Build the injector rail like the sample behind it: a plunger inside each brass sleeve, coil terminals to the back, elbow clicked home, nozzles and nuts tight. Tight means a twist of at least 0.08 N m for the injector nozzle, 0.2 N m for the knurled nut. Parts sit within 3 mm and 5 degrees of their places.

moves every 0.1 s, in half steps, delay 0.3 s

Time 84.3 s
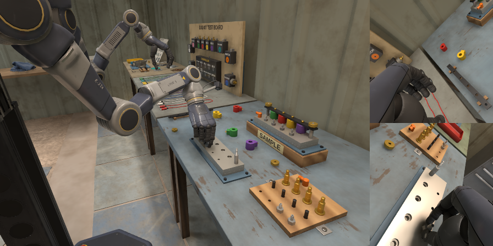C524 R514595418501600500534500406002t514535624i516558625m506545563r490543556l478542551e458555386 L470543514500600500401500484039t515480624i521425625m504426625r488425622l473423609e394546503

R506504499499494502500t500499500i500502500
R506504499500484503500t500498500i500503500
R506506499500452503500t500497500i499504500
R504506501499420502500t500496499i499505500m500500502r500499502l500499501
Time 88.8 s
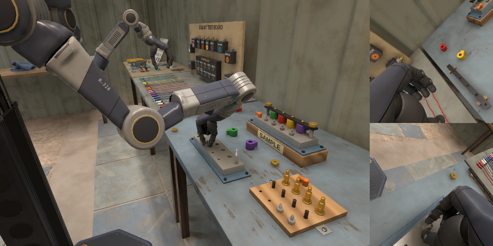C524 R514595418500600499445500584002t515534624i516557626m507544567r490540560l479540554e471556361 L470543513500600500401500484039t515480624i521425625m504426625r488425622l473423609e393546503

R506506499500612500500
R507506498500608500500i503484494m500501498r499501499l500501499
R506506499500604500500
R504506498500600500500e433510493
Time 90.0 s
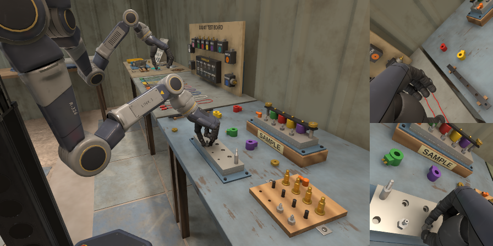C524 R515595418500600500598501481003t514533624i517557626m507545563r490542556l478542551e444565365 L470543513500600500401500484039t515480624i521425625m504426625r488425622l473423609e394546503

R504506501499612502500
R504506501499586502500
R504506501499542502500
hold
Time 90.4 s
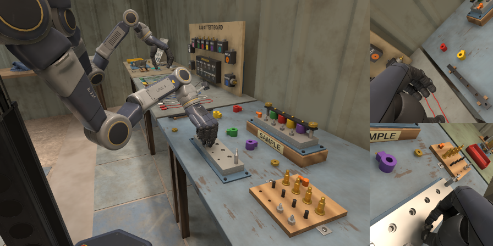C524 R515595418500600500551500414003t514533624i517556626m507545563r490543556l478542551e454557383 L470543513500600500401500484039t515480624i521425625m504426625r488425622l473423609e394546503

hold
Rt503513496i501489496
R506506502502498501500t501505499i500496499
R504506501502494501500t500499500i500501500
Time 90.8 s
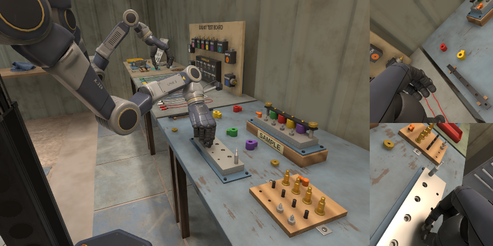C524 R514595418500600499534499406003t515533624i517556626m507545563r490543556l478542551e457554387 L470543513500600500401500484039t515480624i521425625m504426625r488425622l473423609e394546503

R504506501500484500500t500498500i500502500
R504506501500452500500t500497500i500503500
R506506502502420501500t500496500i500504500
R504506501502400501500t500496500i499508500m500498503r500498504l500499504
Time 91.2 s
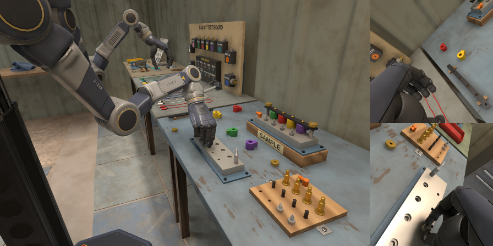C524 R514595418500600500539500408005t514531624i516558626m507545563r490543556l478542551e456555386 L470543514500600500401500484039t515480624i521425625m504426625r488425622l473423609e394546503

R502506501500390500500t501499500i499508499m500499504r500499503l500499503
R502506501500386500500i499507499m500499508r500498507l501498506
R503506502500388500500i499505500m499501505r500499504l500499503
R503504502501394498500t500502500m499500507r500499507l501499506
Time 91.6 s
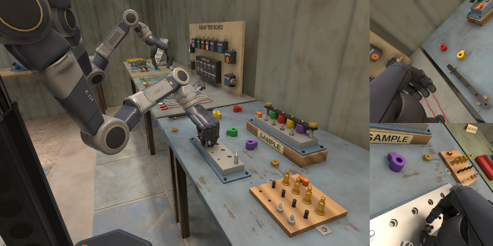C524 R515595418499600500589501454011t514528624i516564625m507544565r490541558l478541553e448563370 L470543513500600500401500484039t515480624i521425625m504426625r488425622l473423609e394546503

R502504501501398498500t501509498i501493499m500500503r500500503l500500503
R502504501500402500500t502518495i503483496m500499500r500501500l501500500
R503504500500406500500t503523491i504476492m500500497r500500497
R506504499503406500500t499495501i499503502m500500502r500500501l500500501e507500488
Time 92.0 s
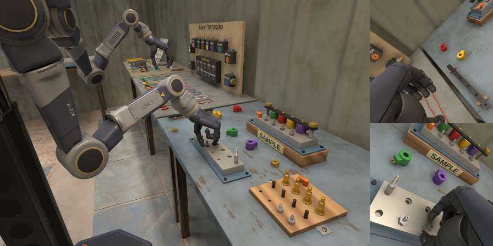C524 R515595418500600500595501532010t515531624i515568625m506544573r490540565l479539559e440567358 L470543513500600500401500484039t515480624i521425625m504426625r488425622l473423609e394546503

R507504500503400500500t498493501i498507502m500500502l500500502
R507504500500394500500t497492501i497508502
R504506501500390500500i498506501m500500501
R503506500500388500500t500499500e577478507
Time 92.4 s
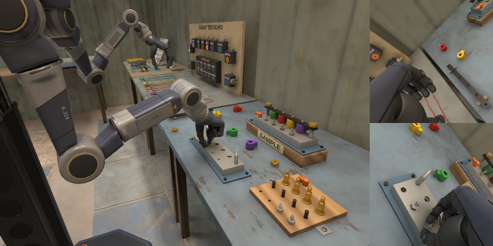C524 R514595418500600500550500586007t516531624i516562625m506543573r490540565l479539559e444566357 L470543513500600500401500484039t515480624i521425625m504426625r488425622l473423609e394546503

R501506498499388502500t500502500
R502506497499388502500t501502500
R503506500500388500500i499500500
R504508501500388500500i500499500
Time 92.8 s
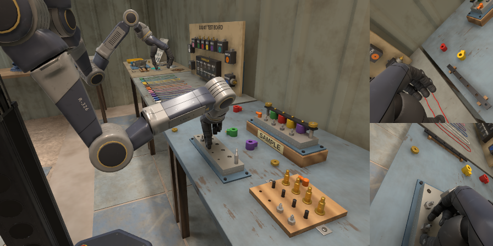C524 R515595418500600500470500595013t514527624i515567626m506543574r490541566l479540559e464560361 L470543514500600500401500484039t515480624i521425625m504426625r488425622l473423609e394546503

R506508502500388500500
R507508500499404502500i500499500
R507508500499446502500i500499500
hold
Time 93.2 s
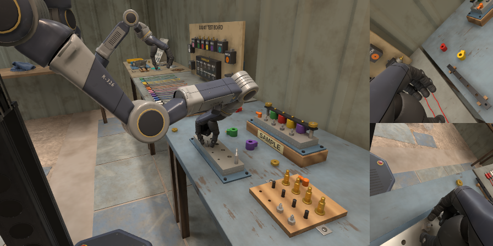C524 R514595418501600500409501541011t515529624i515566626m506543574r490541566l479540559e483546369 L470543514500600500401500484039t515480624i521425625m504426625r488425622l473423609e393546503

R506506499502498501500
hold
hold
Rt500504500i501493500
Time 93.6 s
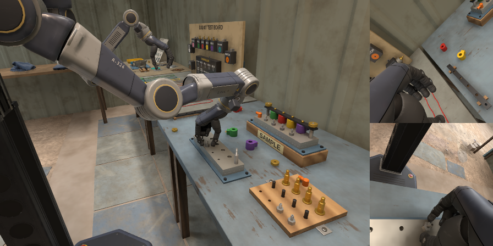C524 R514595418500600500402500518011t515529624i515566626m507543574r490541566l479540559e486541373 L470543513500600500401500484039t515480624i521425625m504426625r488425622l473423609e393546503

hold
Rt500504500i501492499
Rt500504500i501492499
Rt500501500i501496499
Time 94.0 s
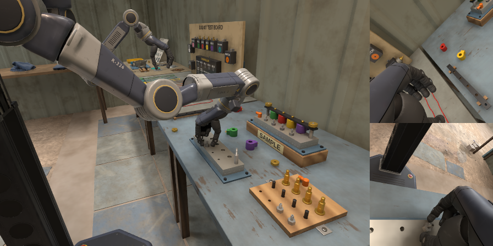C524 R514595418500600500402500518007t515531624i515562626m506543574r490541566l479540559e486541372 L470543514500600500401500484039t515480624i521425625m504426625r488425622l473423609e393546503

Rt501509497i502488496m500500499r500500499l500500499
Rt501517494i503481492m500500497r500500497l500500497
Rt502522491i504476489l501500497
R508508503500512500500i504477490m500500497r500500497
R508506503500550500500t502521492m500500497r500500497l501501498
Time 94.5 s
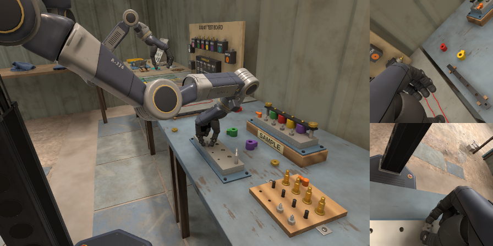C524 R514595418500600500402500518003t515533624i516559626m506543573r490541565l478540559e486541373 L470543514500600500401500484039t515480624i521425625m504426625r488425622l473423609e393546503

R507506500500586500500m500500497l500500498
R506506499500602500500t503521492m500500497r500500497l500500498
R506506502500606500500m500500497r500500497l500500498
R506506502500606500500
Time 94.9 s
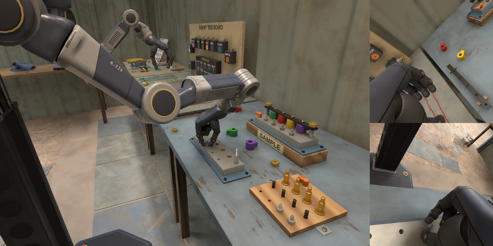C524 R514595418500600500409500541002t515534624i518558626m507543569r490541561l479540556e481548367 L470543514500600500401500484039t515480624i521425625m504426625r488425622l473423609e394546503

R507506500500604500500t505522492m500500497r500501497l500501498
R507506500500604500500
R507506500501604498500
R508506499500604497500t507522492m500501498r499501499l500501499
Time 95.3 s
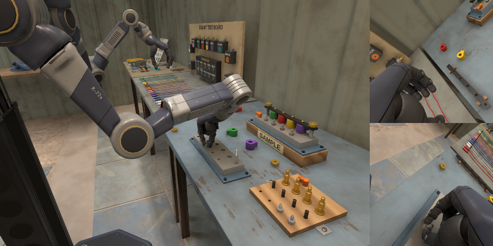C524 R514595418499600500464500593001t514534624i519557625m507543566r491541558l479540553e463560360 L470543513500600500401500484039t515480624i521425625m504426625r488425622l473423609e393546503

R508506499498600499500
R508506499500588500500
R507506498501576498500
R508506496500570500500
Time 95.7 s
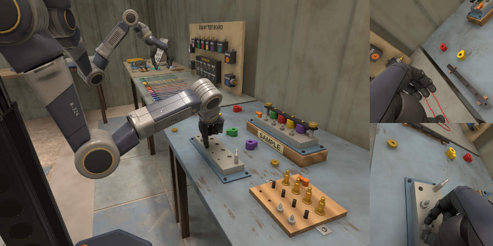C524 R514595418499600500539501592002t514534624i519557625m507544564r490542556l478541552e446566357 L470543514500600500401500484039t515480624i521425625m504426625r488425622l473423609e394546503

R506506495500570500500
R506506495498570499500
R506504495498562499500
R508504493500536500500t506522491i501480491m500501500r500501499
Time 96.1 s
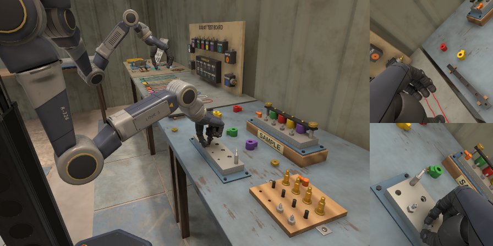C524 R515595418499600500583500556002t516534624i519556625m507545563r490542556l478542551e440567355 L470543514500600500401500484039t515480624i521425625m504426625r488425622l473423609e394546503

hold
R505504494499502502500
Rt506523491i503482492
hold
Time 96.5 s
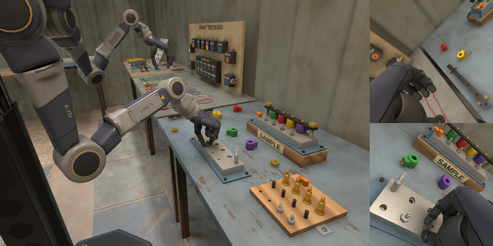C524 R515595418501600501597499524003t515533624i517556625m507545563r490542556l478542551e441567356 L470543514500600500401500484039t515480624i521425625m504426625r488425622l473423609e394546503

R503506500499506502500
R503506500499522502500
R503506500499538502500
R504506498499546502500
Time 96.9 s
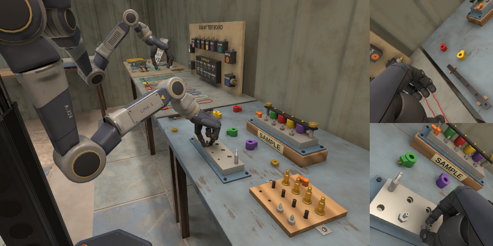C524 R515595418500600501597500523003t517533624i516556625m507545563r490543556l478542551e441567357 L470543514500600500401500484039t515480624i521425625m504426625r488425622l473423609e394546503

R504506498500542500500
R504504498500524500500
R502504497
hold
